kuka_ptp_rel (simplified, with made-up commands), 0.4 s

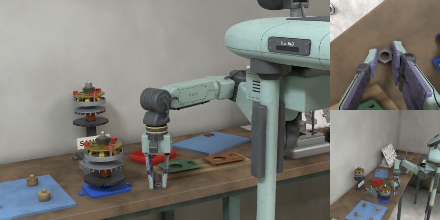R joints 32 98 -82 134 -78 90 -38, 500 199 821, 0 0 -100, 64 77 0, 21. Torso joints 585. Base. Camera -822 1003 1377, 83 -52 -21, -54 -84 -3

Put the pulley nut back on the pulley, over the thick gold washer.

PTP_REL {A1 -0.64, A2 3.33, A3 8.10, A4 -3.46, A5 7.77, A6 4.39, A7 -4.97}
GRIP(10.0)
